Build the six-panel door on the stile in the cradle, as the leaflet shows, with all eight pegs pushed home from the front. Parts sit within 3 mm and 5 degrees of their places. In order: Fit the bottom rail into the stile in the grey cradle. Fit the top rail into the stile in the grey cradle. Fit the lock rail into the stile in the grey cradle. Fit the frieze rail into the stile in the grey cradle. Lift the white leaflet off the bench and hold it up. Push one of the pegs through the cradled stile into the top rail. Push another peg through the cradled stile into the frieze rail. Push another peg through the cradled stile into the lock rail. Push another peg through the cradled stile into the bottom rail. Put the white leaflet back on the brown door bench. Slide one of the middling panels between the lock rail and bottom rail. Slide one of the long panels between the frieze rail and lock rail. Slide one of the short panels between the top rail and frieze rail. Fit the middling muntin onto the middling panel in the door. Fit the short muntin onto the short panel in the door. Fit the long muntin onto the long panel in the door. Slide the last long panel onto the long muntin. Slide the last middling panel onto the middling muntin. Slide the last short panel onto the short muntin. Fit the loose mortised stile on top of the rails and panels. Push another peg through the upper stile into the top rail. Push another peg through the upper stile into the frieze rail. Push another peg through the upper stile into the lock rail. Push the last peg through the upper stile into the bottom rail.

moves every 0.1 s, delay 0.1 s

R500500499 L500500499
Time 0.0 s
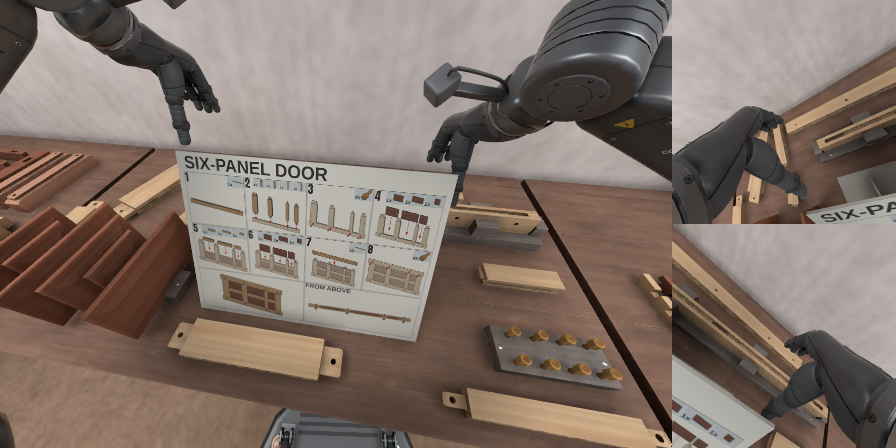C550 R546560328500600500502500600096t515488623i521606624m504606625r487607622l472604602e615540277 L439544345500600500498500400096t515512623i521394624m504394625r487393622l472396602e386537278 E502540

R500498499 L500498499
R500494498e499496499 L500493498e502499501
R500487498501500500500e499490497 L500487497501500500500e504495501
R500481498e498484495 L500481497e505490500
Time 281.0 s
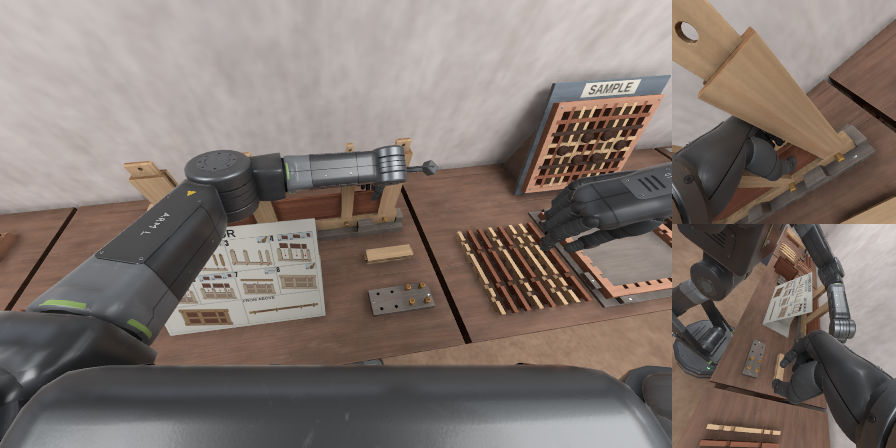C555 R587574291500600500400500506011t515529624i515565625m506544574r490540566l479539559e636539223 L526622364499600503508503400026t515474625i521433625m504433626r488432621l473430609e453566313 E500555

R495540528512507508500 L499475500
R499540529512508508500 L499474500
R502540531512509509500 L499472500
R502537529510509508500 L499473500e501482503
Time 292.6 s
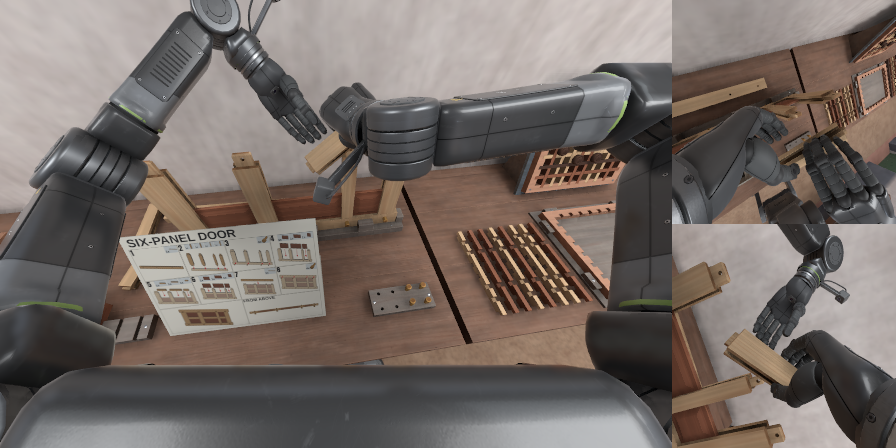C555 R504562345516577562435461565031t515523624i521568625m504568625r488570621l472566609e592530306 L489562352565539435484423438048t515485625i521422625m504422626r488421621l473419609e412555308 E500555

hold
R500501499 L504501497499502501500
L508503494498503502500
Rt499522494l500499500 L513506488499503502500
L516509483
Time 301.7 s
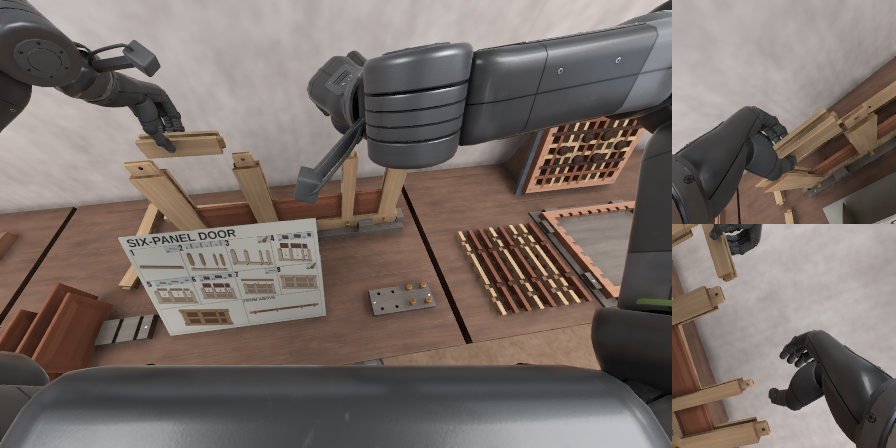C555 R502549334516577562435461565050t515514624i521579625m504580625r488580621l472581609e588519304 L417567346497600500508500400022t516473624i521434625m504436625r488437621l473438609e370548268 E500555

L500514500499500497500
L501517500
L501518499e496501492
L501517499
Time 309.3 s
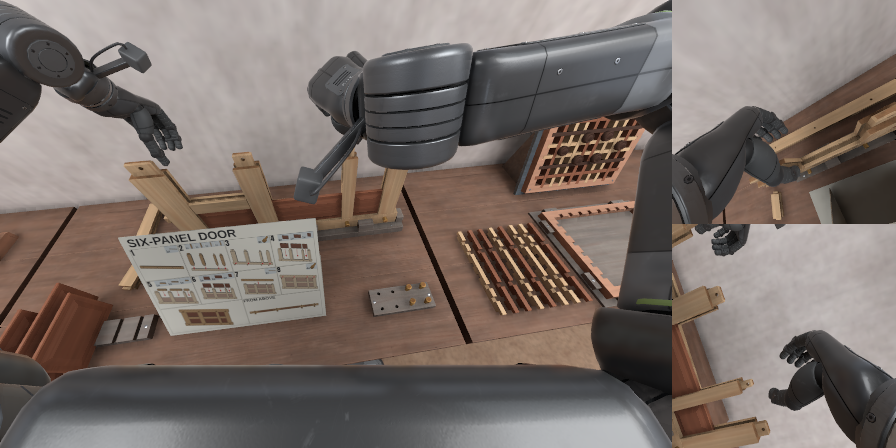C555 R502549334516577562435461565050t515514624i521579625m504580625r488580621l472581609e588519304 L406574349511598482521480404055t515488625i521418626m504418626r488417621l472415609e371549269 E500555

L459497489492482502500
L459509485494481503500
L459517482496481504500
L461524479497481504500
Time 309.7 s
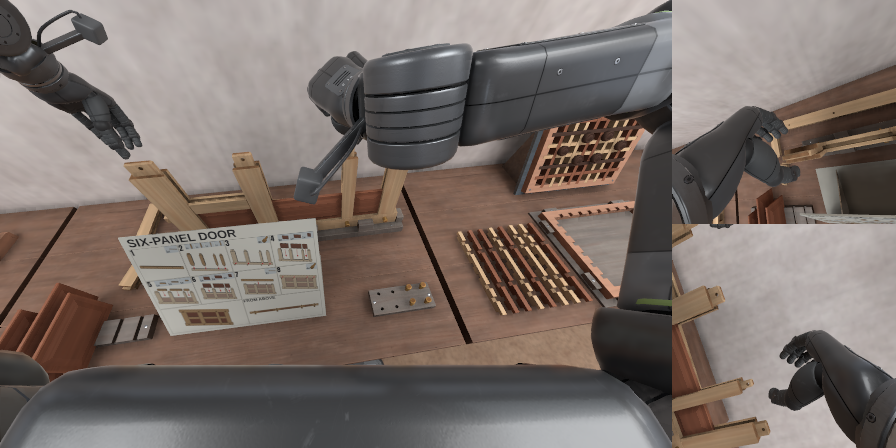C555 R502549334516577562435461565050t515514624i521579625m504580625r488580621l472581609e588519304 L391570346515596474540471413055t515488625i521418626m504418626r488417621l472415609e370547267 E500555

L463528477498481504500
L465533476499481504500
L467536475500482504500
L468539474501482505500
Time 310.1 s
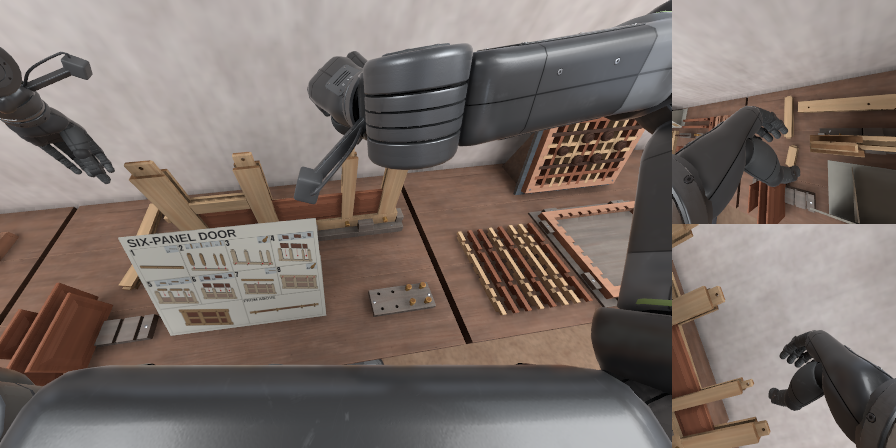C555 R502549334516577562435461565050t515514624i521579625m504580625r488580621l472581609e588519305 L374582337517595475566470431055t515488625i521418626m504418626r488417621l472415609e366550257 E500555

L469541474501482505500
L472541474502482504500
L474543474502482503500
L476543475503483503500
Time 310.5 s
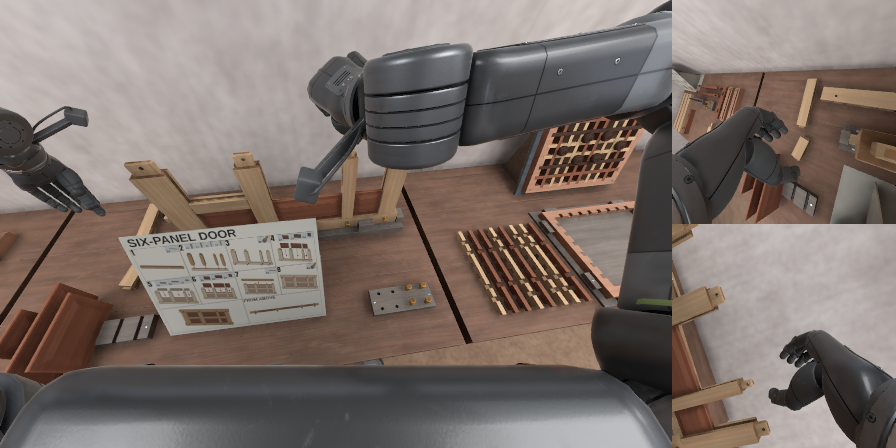C555 R502549334516577562435461565050t515514624i521579625m504580625r488580621l472581609e588519305 L361599326517597481583476450055t515488625i521418626m504418626r488417621l472415609e363550244 E500555

L477545476503483503500
L479546477504483503500
L480547478504483503500
L483549479504483503500
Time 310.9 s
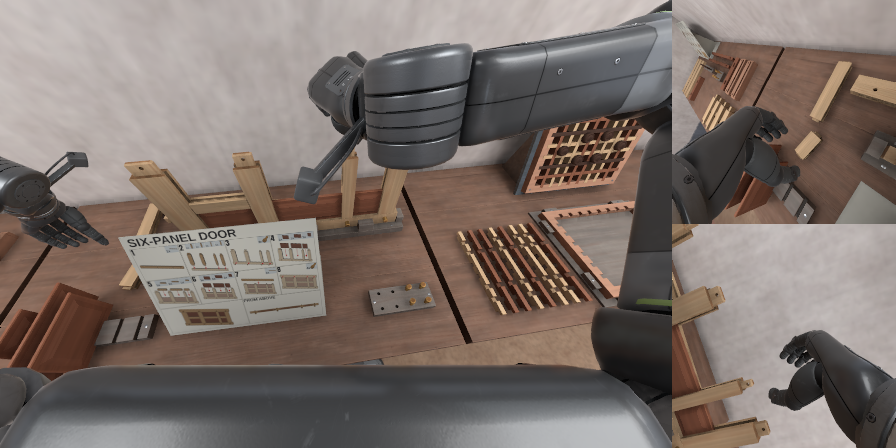C555 R502549334516577562435461565050t515514624i521579625m504580625r488580621l472581609e588519305 L351617316517598489594481471055t515488625i521418626m504418626r488417621l472415609e363549236 E500555

L486551482504484503500
L492551489503488502500
L498544496502494502500
L501528499501497501500
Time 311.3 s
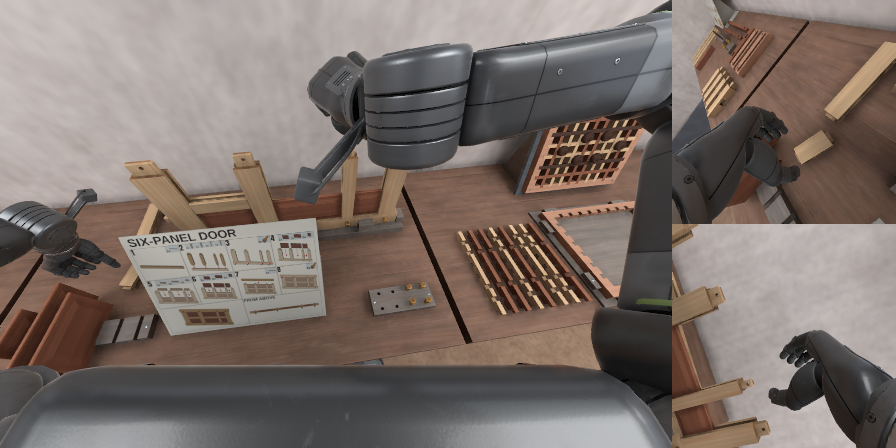C555 R502549334516577562435461565050t515514624i521579625m504580625r488580621l472581609e588519305 L345638310515599498598485491055t515488625i521418626m504418626r488417621l472415609e363551237 E500555

L501510500
hold
hold
hold
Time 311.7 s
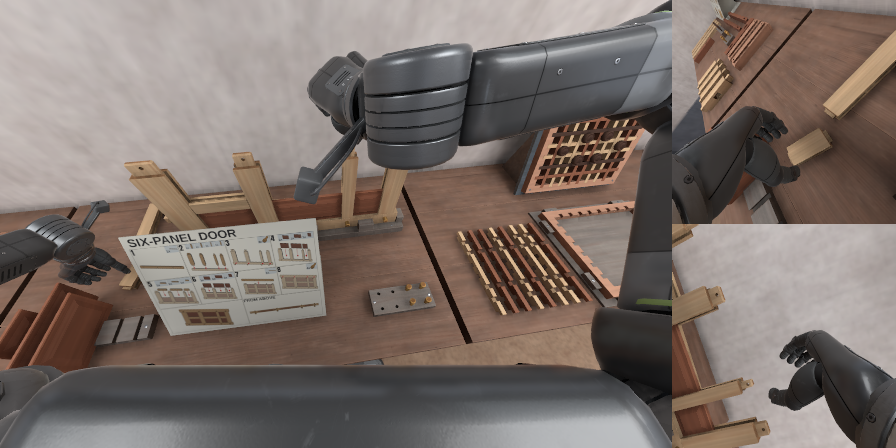C555 R502549334516577562435461565050t515514624i521579625m504580625r488580621l472581609e588519305 L345645309514599499599486494055t515488625i521418626m504418626r488417621l472415609e363553240 E500555

hold
hold
L501509500500501500500
L502519500
L502529500
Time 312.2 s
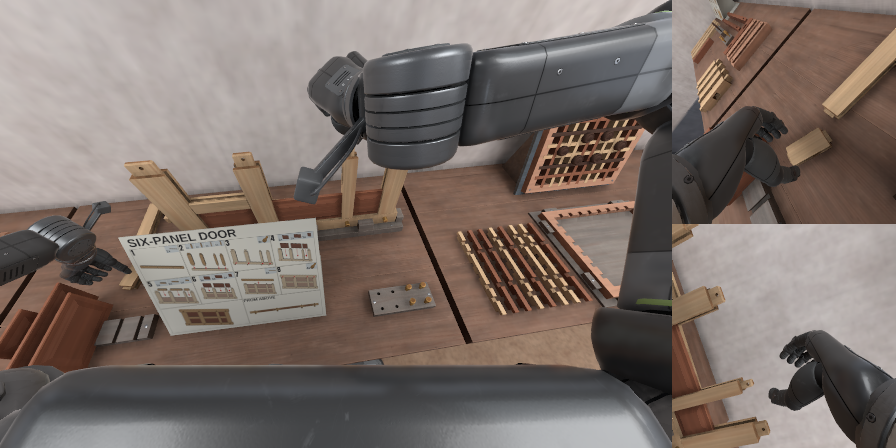C555 R502549334516577562435461565050t515514624i521579625m504580625r488580621l472581609e588519305 L344646310514599499599486493055t515488625i521418626m504418626r488417621l472415609e363554240 E500555

L501532501
L500529500500500501500
L501521500
L501512500
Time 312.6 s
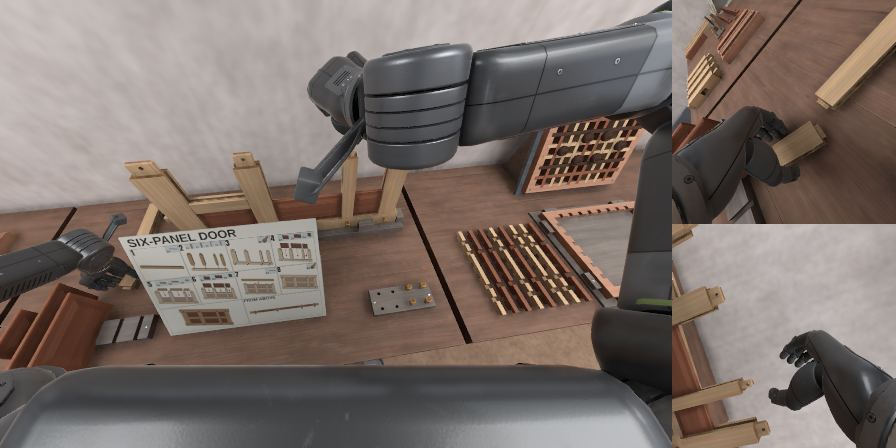C555 R502549334516577562435461565050t515514624i521579625m504580625r488580621l472581609e588519305 L345659310514599499599486493055t515488625i521418626m504418626r488417621l472415609e364559245 E500555

L501505500
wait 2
Lt500496500i500503500m500503500r500503500l500504500
Lt500494500i500505500m500505500r500505500l500506500
Lt500494500i500505500m500505500l500506500
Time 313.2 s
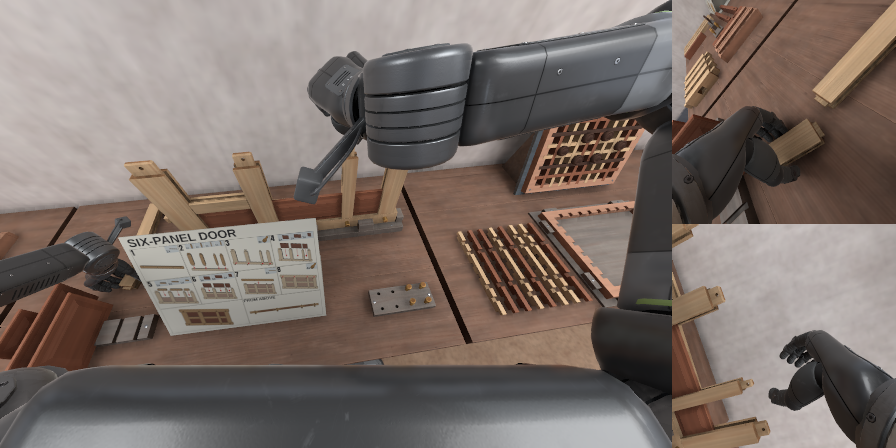C555 R502549334516577562435461565050t515514624i521579625m504580625r488580621l472581609e588519305 L345661310514599499599486493054t515487625i521419626m504418626r488418621l472417609e365561246 E500555

Lt500495500i500505500m500505500r500505500l500506500
Lt500496500i500506500m500506500r500505500l500506500
Lt500496500i500506500m500506500r500505500l500506500
Lt500496500i500506500m500506500r500505500l500505500
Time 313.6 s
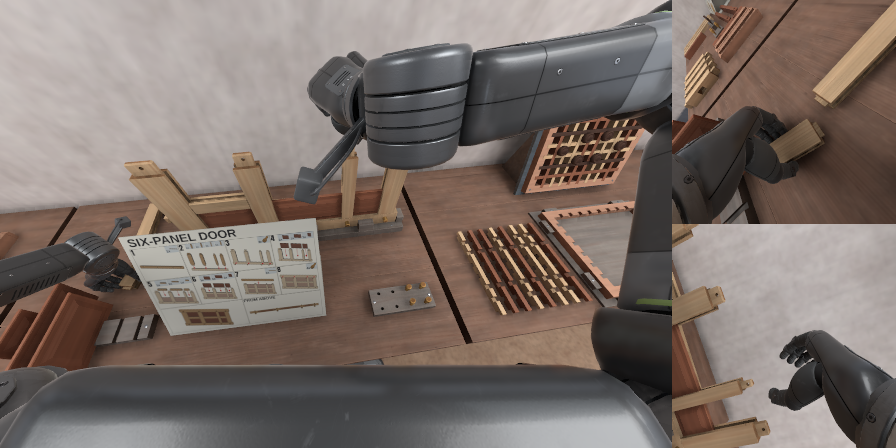C555 R502549334516577562435461565050t515514624i521579625m504580625r488580621l472581609e588519305 L345661310514599499599486493040t515481625i521426626m504425626r488424621l472425609e365561246 E500555

Lt500499500i500502500m500501500r500505500l500505500
Lt501490498i500505499m500502499r500506500
Lt501481495i500509497m500504498
Lt502475493i499512497m500506498
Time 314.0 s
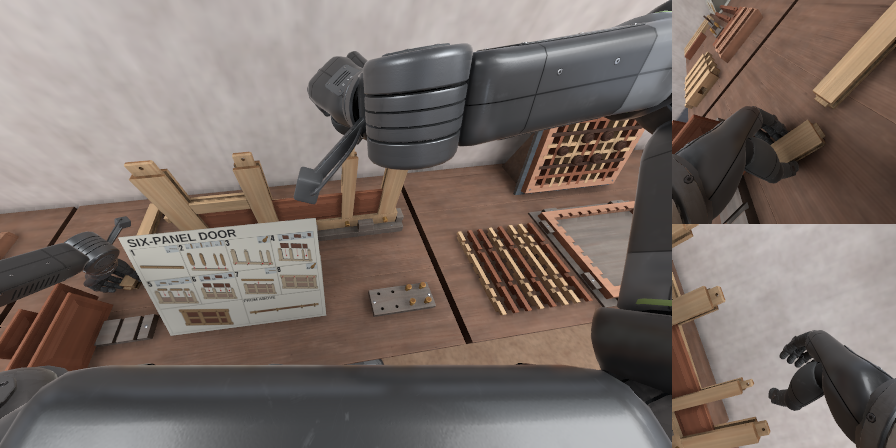C555 R502549334516577562435461565050t515514624i521579625m504580625r488580621l472581609e588519305 L345661310514599499599486493038t515481625i521428626m504428626r488430622l472431609e365561246 E500555

Lt501478494r500505499
Li499512497m500506498r500506498l500501500
hold
Lm500505499
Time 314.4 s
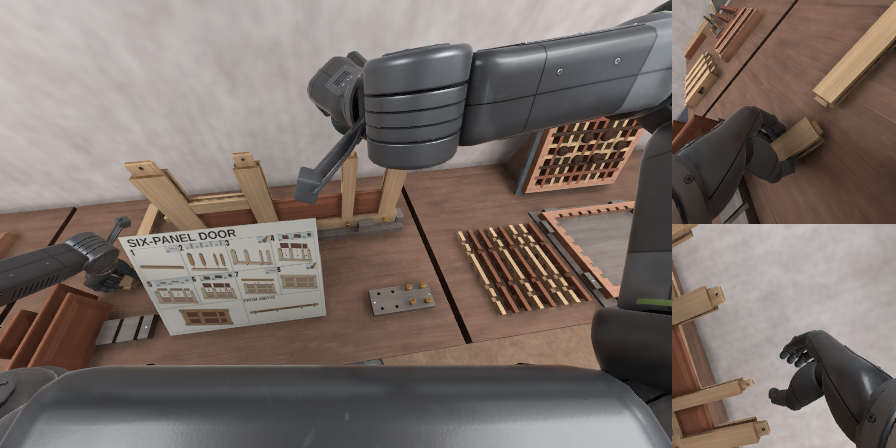C555 R502549334516577562435461565050t515514624i521579625m504580625r488580621l472581609e588519305 L345661310514599499599486493031t516476624i521430625m504430625r487430622l472432609e365561246 E500555

hold
L501501499
hold
R494496507497501502500t500501500i500499500m500499500r500499500l500499500 L501494499
R481488520491502506500 L501482500
R473482528487504509500 L500467501
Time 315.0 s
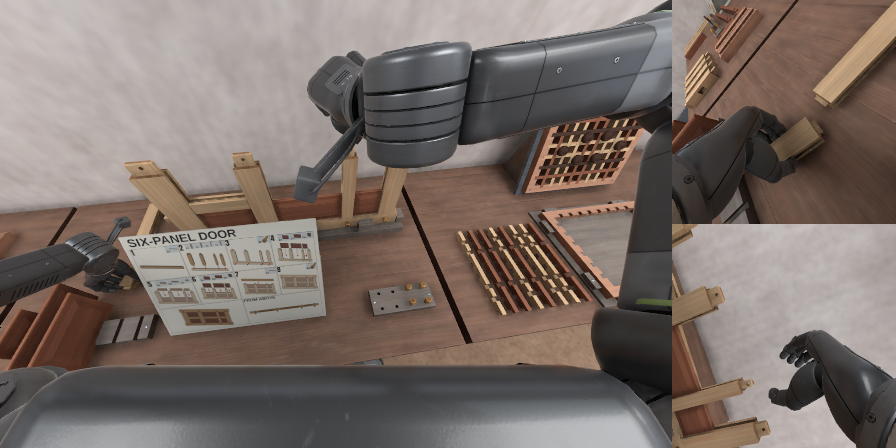C555 R501549335516578561435462566050t515515624i521579625m504580625r488580621l472581609e587519305 L345660309513599499599486493031t516476624i520430625m504431625r487431622l473432609e364560246 E500555

R475481528486506511500 L500456500t499479494
R480483524487509511500 L501449499501500500500
R485485520488510511500 L503446499503501499500
R488487517489510511500 L503445500504501499500
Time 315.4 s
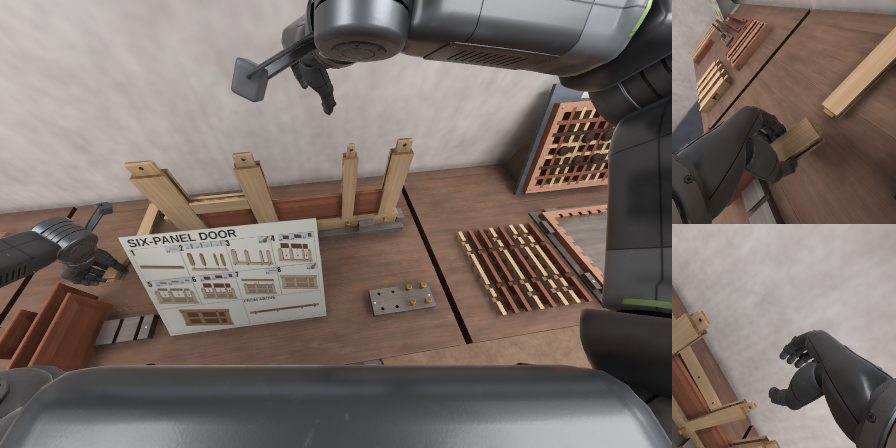C555 R490542345509590544446467578049t515515624i521579625m504579625r488579621l472581609e578519308 L345644310513599500599487493031t516476624i520430625m504431625r487431622l473432609e363553239 E500555

R490490515489511511500 L504445500504500499500
R491492513490512511500 L507446500504500499500
R491492512491513511500e483497502 L508446500505500498500
R492493510492512512500e486497501 L510446501505501498500
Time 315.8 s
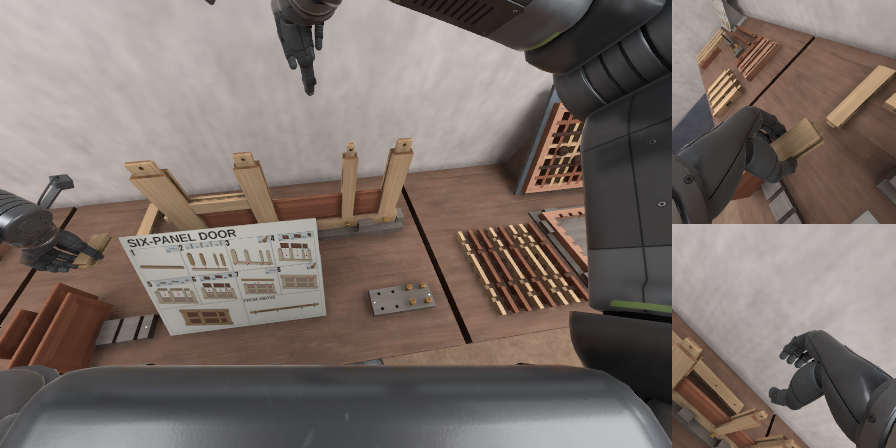C555 R485537351500596527464475590049t515515624i521579625m504579625r488579621l472581609e570518310 L346621310514599505599486491031t515476624i520430625m504431625r487431622l473432609e363545229 E500555

R493494509491513512500 L512445502506501498500
R494496508492513512500 L515447503507501497500e502497486
R494496507492513511500 L517449503508500497500t498479494e502499488
R494497507492513512500 L521450505509500496500e501501492
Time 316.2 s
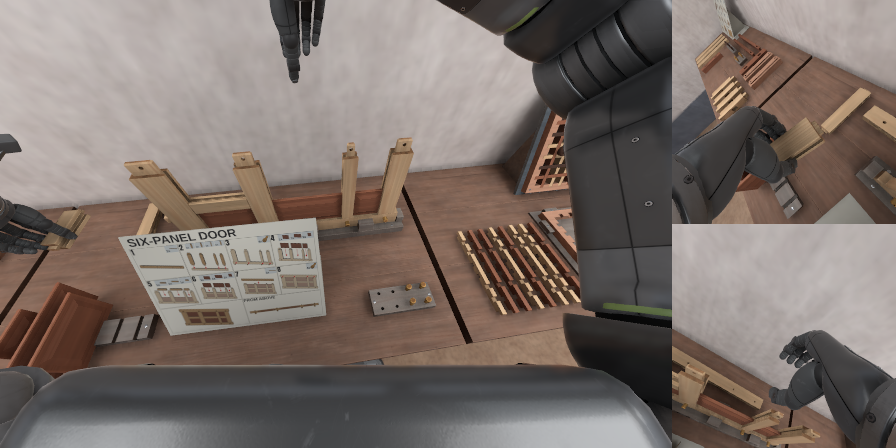C555 R480534355488598516485482597049t515515624i521579625m504579625r488579621l472581609e564518311 L351598311517598514598484489031t515476624i520430625m504431625r487431622l473432609e364541222 E500555

R494497506492513512500 L525452506509501495500e500503496
R495498505493513512500 L529455509510501495500e499504500
R495500505493513512500 L534459512510501494500e499503506
R495500504493513512500 L538465514511500493500e498504510
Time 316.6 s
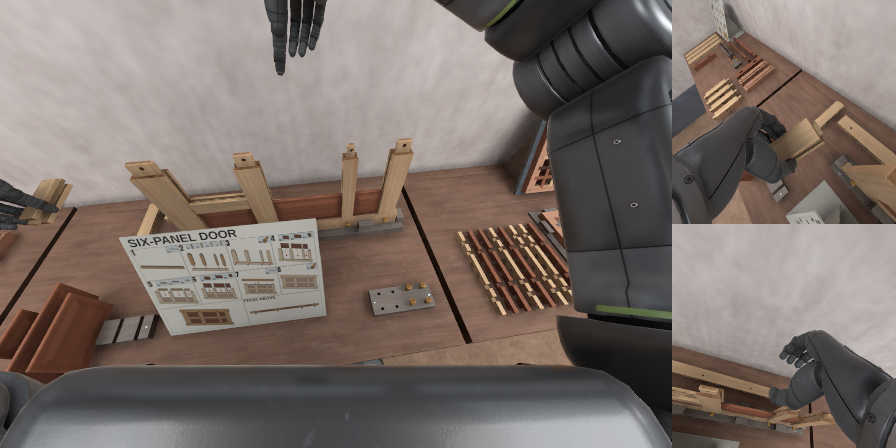C555 R477534357475596508505493600049t515515624i521579625m504579625r488579621l472581609e560519311 L360579314523594526597480486031t514476624i520431625m504431625r487431622l473432609e364543220 E500555

R495501504493513512500 L542471516511500492500
R495500503493513512500 L545476519511500491500
R495502503493513512500 L547484521510500491500
R495502503494513513500 L549490523509500490500
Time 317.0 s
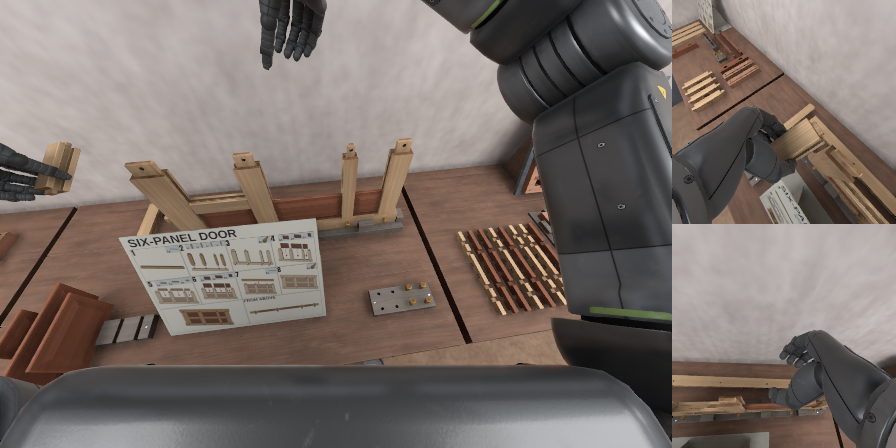C555 R474533358460591505524506597049t515515624i521579625m504579625r488579621l472581609e557520312 L377566321532586540595473482031t514476624i520431625m504431625r487431622l473432609e363544226 E500555

R495503502494513513500 L550494524509499490500
R495503501494513513500 L549498524508499490500
R495504501494513513500 L549501524507499490500
R494505501494513513500 L549503525506498490500
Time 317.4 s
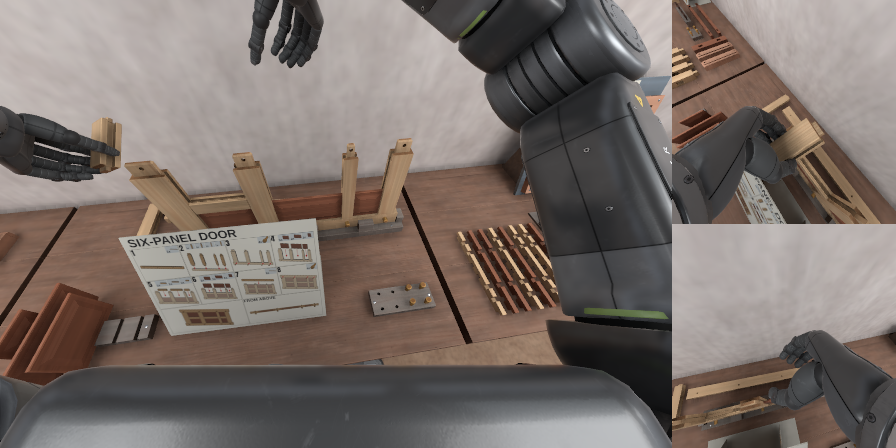C555 R470534359445583506539520590049t515515624i521579625m504579625r488579621l472581609e556523313 L397562332543575551590462480031t514476624i520431625m504431625r487431622l473432609e363547239 E500555

R494505501494513513500 L549503526506498491500i500511498r501506498
R493505500494513513500 L549503526505498491500
R493507500494513514500 L549502526505498491500
R491509500495512514500 L549499526504497491500
